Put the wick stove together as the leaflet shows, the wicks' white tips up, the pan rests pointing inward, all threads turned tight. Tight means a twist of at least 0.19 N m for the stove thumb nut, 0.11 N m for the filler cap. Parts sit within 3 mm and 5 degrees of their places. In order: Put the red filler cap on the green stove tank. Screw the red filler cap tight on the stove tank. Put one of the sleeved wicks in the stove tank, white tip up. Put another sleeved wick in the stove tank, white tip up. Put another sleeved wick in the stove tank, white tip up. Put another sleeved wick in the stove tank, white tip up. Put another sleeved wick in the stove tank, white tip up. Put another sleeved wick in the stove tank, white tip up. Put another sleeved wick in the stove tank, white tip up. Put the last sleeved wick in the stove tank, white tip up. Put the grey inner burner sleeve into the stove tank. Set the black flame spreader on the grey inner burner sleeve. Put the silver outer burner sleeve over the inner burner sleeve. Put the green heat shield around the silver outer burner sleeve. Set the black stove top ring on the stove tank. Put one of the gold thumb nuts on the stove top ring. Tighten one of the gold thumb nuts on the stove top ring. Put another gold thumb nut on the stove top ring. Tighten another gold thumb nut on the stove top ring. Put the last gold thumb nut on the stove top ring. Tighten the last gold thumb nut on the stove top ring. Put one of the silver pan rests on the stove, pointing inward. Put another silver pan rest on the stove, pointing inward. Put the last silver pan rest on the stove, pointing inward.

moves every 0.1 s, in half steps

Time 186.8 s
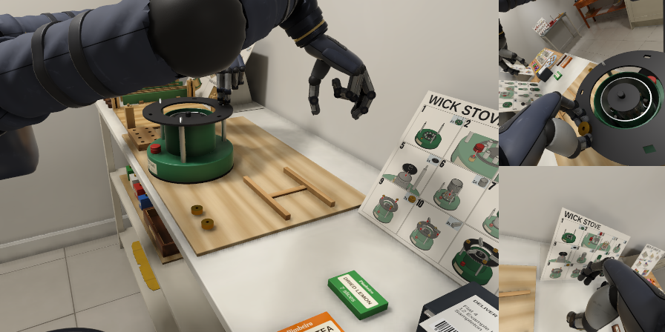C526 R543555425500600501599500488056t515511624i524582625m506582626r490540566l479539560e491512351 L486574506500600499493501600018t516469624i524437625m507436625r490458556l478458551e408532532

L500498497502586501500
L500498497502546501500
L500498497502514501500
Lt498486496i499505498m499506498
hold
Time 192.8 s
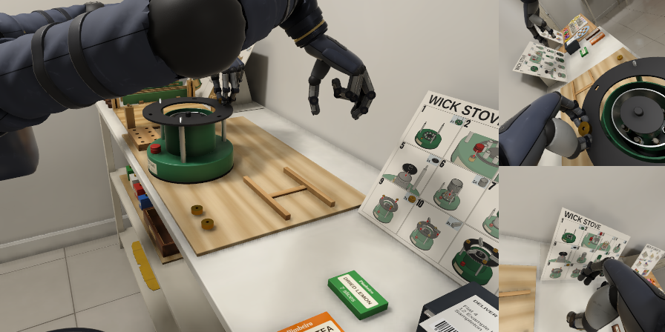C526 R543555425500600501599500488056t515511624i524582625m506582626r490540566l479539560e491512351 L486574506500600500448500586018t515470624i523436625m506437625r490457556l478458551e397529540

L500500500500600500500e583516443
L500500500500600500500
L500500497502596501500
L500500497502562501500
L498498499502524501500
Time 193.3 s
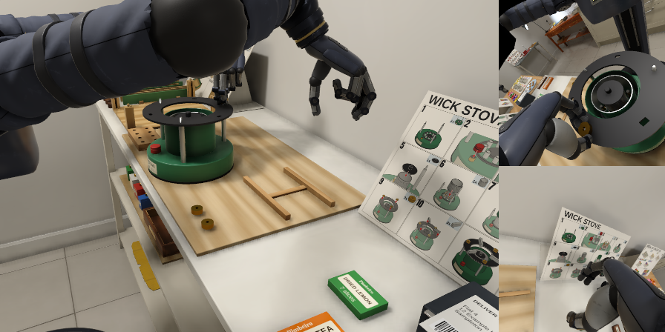C526 R544555425500600501599500488056t515511624i524582625m506582626r490540566l479539560e491512351 L486574506500600498520502598018t515471624i523437625m506438625r490457556l478458551e418532522

hold
hold
L498500499503498500500t500489497i500505499m500503499
L498500499503490500500t500496499i500502499m500501499
L499500502503456500500t500501500i500499500m500499500e455496548
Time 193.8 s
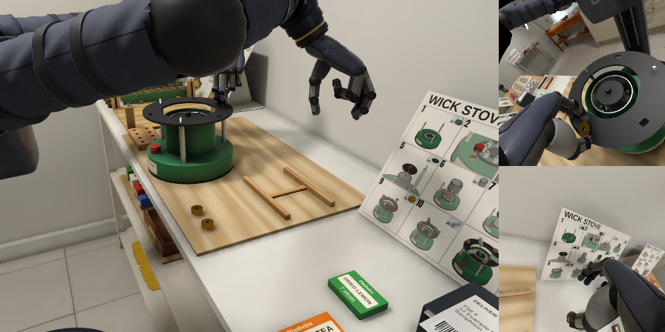C526 R544555425500600501599500488056t515511624i524582625m506582626r490540566l479539560e491512351 L486574506500600499515501599019t514472624i524438625m506438624r490457556l478458551e418532522

L499500502503418500500t500502500i500497500m500498500
L496498502502402501500t501502500i500496500m500497500
L496498502500400500500t501502500m500497500e410482566
L498500499501400498500
L500500497500402497500
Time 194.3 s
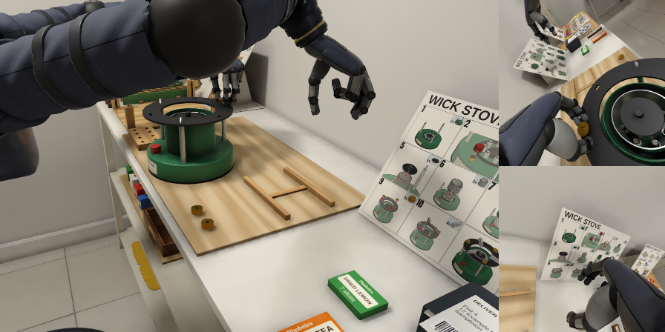C526 R543555425500600501599500488056t515511624i524582625m506582626r490540566l479539560e491512351 L486574506499600500431499573026t515475624i524433625m506434625r490457556l478458551e396528540

L500498497500412497500i500499500m500499500r500501501l500501501e447440519
L498498499500420497500m500498500r500500503
L498498499500426497500i500499500r500501504l501502505
L498500499500426500500r500501503l501501504
L500500500500426500500r500503504l501502504
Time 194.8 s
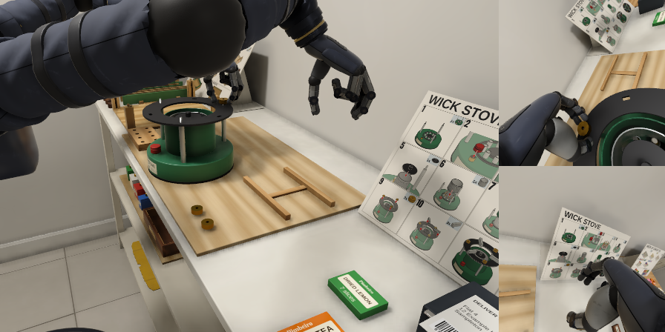C526 R543555425500600501599500488056t515511624i524582625m506582626r490540566l479539560e491512351 L486574506500600500400500507028t515475624i524432625m506432625r490458560l478460555e389513541

L501500498500422500500i500499500r500502504l501501503e518480484
L501498498500412500500r500502503
L501500498500406500500r500500502l500500502
L501498498500402500500r500500502
L501500498500400500500e570480440
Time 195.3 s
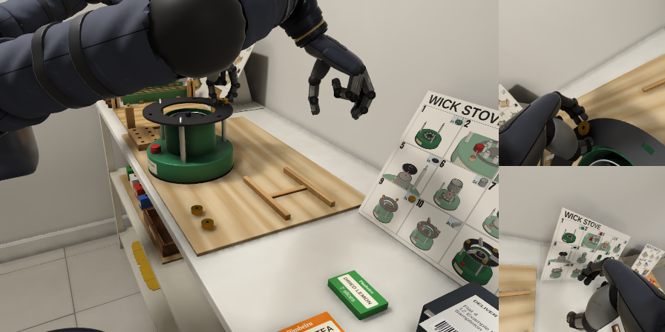C526 R543555425500600501599500488056t515511624i524582625m506582626r490540566l479539560e491512351 L486574506501600499429500429029t515475624i524431625m506432625r490460565l479462559e399507532

L503500500502398501500l500499501
L501500498502398501500r500499501
L500502500499400502500e566508432
L500502500499400502500
L498500499500400503500e559522432
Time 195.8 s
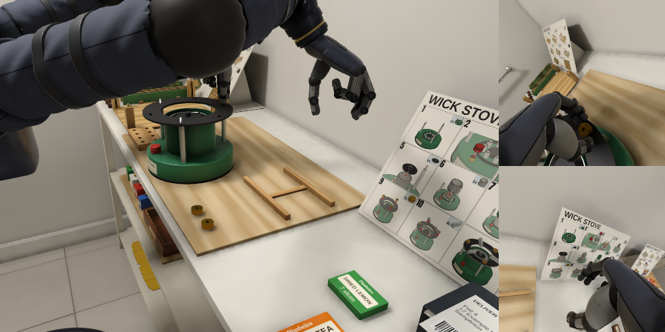C526 R543555425500600501599500488056t515511624i524582625m506582626r490540566l479539560e491512351 L486574506501600501517500401029t515475624i524431625m506432625r490460566l478461560e417507515

L498500496499420502500
L500500497500460500500
hold
L498500503499498502500
hold
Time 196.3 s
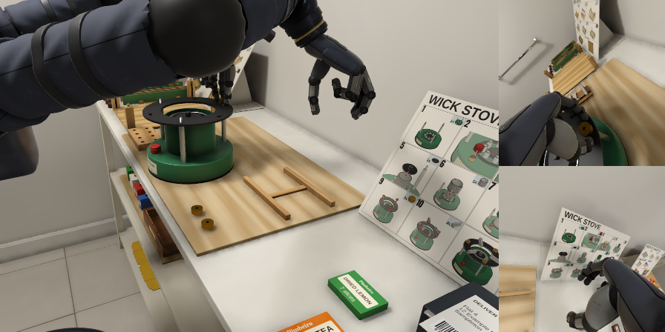C526 R543555425500600501599500488056t515511624i524582625m506582626r490540566l479539560e491512351 L486574506500600501543500410029t515475624i524431625m506432625r490460566l478461560e423511508

hold
L501500498500502500500t500496500i500506500m500504500
L500500500500504500500i500509500
L500500500500504500500t500496500i500504500m500504500
L498500499500504500500t500496500i500498500m500504500
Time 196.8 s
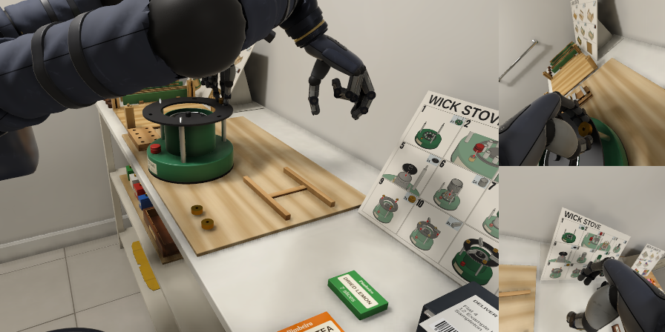C526 R543555425500600501599500488056t515511624i524582625m506582626r490540566l479539560e491512351 L486574506500600500541500409021t515472624i524436625m506436625r490460566l478461560e423511508

Lt500501500m500504500
L500498500500510500500t500497499i499504499m500501499r500500499
L500500500500544500500t501492498i499507499m500502498r500500497l501500497e477478523
L500500500500578500500t500495499i500505500m500501499
L497498500500594500500t500494498i500504499m500502499r500500497
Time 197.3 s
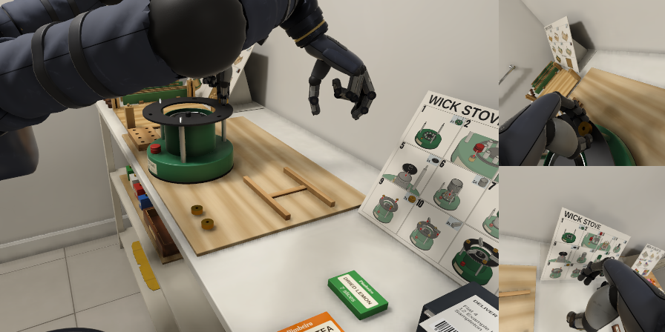C526 R543555425500600501599500488056t515511624i524582625m506582626r490540566l479539560e491512351 L486574506500600501501501400019t515470624i524436626m506436625r490460563l479461557e418507514

L497500500500598500500t500493498i499505498m500503499r500500497l500500498e437476560
L500500500498598499500t500492498i499506498m500504499l500500498
L498498499498598499500t500490498r500500497l501499498
L497498500498598499500t500492498i499505499l501499498e431508562
L497500500500598500500r500499497l500499498
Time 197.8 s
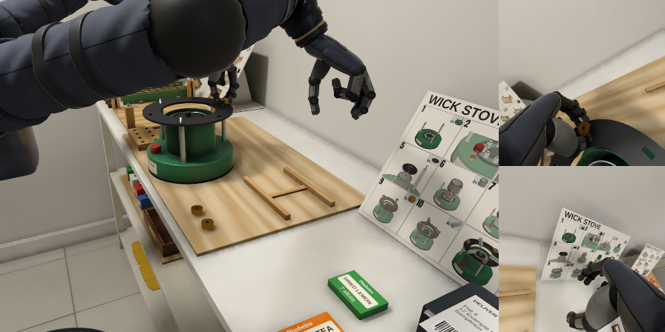C526 R543555425500600501599500488056t515511624i524582625m506582626r490540566l479539560e491512351 L486574506500600500420500440018t516469624i524436625m506437625r490460559l479460554e400505530

L498500499500594500500t500491497i499507498l500500498
L500500500498590499500t500489497i499508498m500506498r500499498l500500498e452530541
L499500502498584499500t500490497r500499498l500499498
L499498502500576500500
L500500500500574500500r499499499
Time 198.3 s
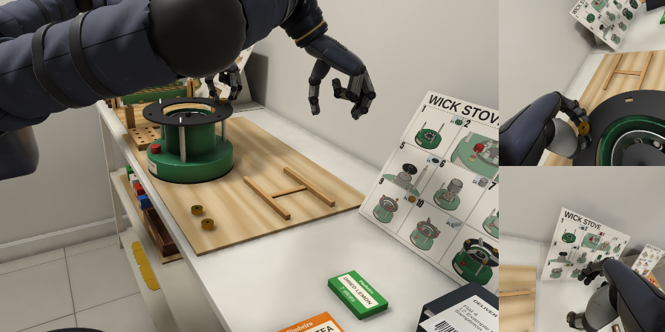C526 R543555425500600501599500488056t515511624i524582625m506582626r490540566l479539560e491512351 L486574506500600500401500516017t515469624i524437625m505437625r490458556l478458551e389513541

L500500500500576500500
L499500502500578500500t500491497i498506498m501504498r500499499
L499500502500582500500t501489497m501505498
L499500502500588500500
L500500500500594500500i499507498
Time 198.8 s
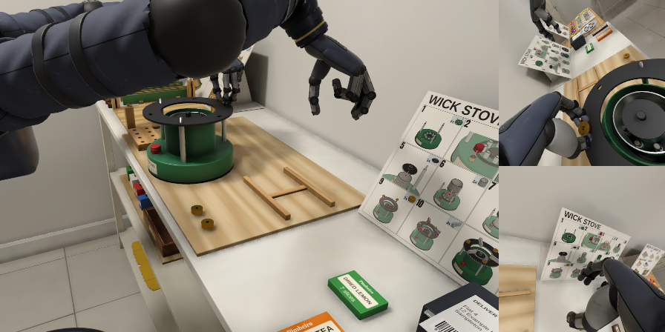C526 R543555425500600501599500488056t515511624i524582625m506582626r490540566l479539560e491512350 L486574506500600500441500581017t516469624i524436625m506437625r490457556l478458551e395528541

L500500500500598500500t500490497
L500500500500600500500e589506432
L500500500502600501500
L498498499502576501500t500491497m500505498
L497500500502536501500t500489497
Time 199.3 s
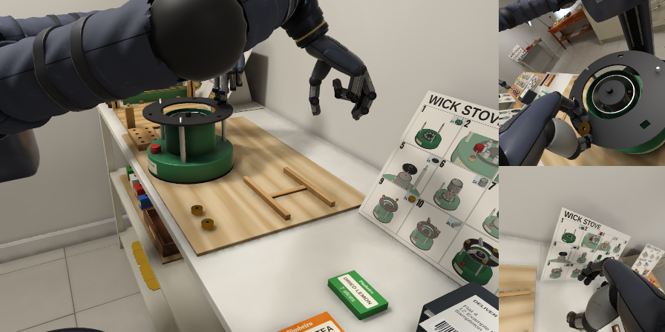C526 R544555424500600501599500488056t515511624i524582625m506582626r490540566l479539560e491512351 L486574506499600499518501598018t516470624i524438625m506438624r490457556l478458551e417532523

hold
hold
Lt501490497i499505498m500504498
Lt501495499i499503499m500502499
Lt501500500i500500501m500501500
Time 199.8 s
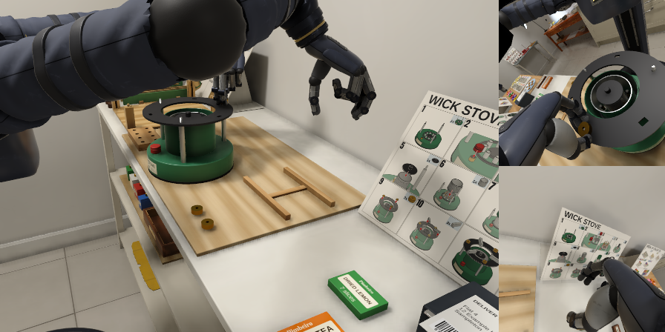C526 R544555425500600501599500488056t515511624i524582625m506582626r490540566l479539560e491512351 L486574506499600499519501598018t515470624i524437625m506437625r490457556l478458551e418532522

L499498502501476498500t500501500i500499500m500499500
L499500502501436498500t500503500i500497500m500497500
L496500502500410500500t500503500i500497499m500496500e414494580
L494498501498402499500
L497498498498402499500t500501500i500498500r500500501l500500501
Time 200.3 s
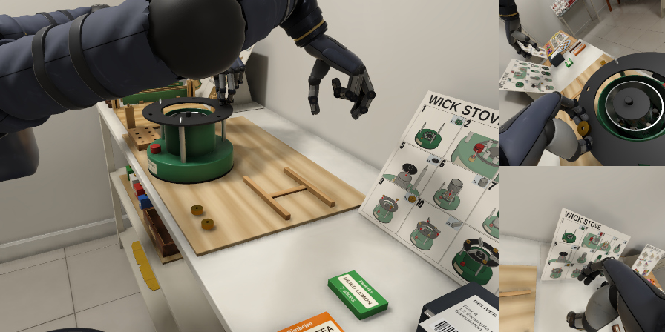C526 R543555425500600501599500488056t515511624i524582625m506582626r490540566l479539560e491512351 L485574507499600500453499588026t515474624i524433625m506432625r490457556l478458551e402531536

L500498497498402499500i500498500e423470543
L500498497500408497500e442446526
L498498499500416497500r500502502l500500501
L498500499498422499500t500501500m500499500r500502504l501502505e473438499
L500498497498426499500r500503504l500501503
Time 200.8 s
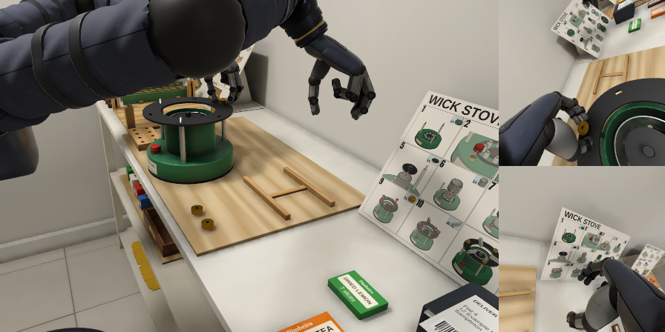C526 R543555425500600501599500488056t515511624i524582625m506582626r490540566l479539560e491512351 L485574506500600500404500527028t514475624i524432625m506432625r490459560l478460555e389518542

L500500497498428499500r500501505
L500500497500426500500r500499503l500500502e515466481
L501500498500418500500r500499503e532488479
L503498500500408500500
L503498500500404500500r500500502l500500502
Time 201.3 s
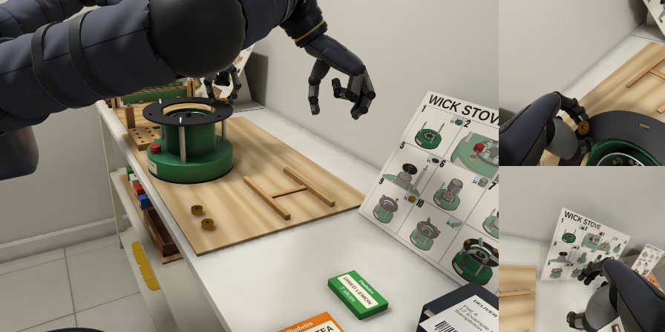C526 R543555425500600501599500488056t515511624i524582625m506582626r490540566l479539560e491512351 L485574506500600499413500451028t514475624i524432625m506431625r490460564l478460557e394509536

L503498500500402500500
L501500498502400501500e569482438
L501500498502400501500l501501501
L501500498502402501500l501501501
L500502500499402502500e566512432
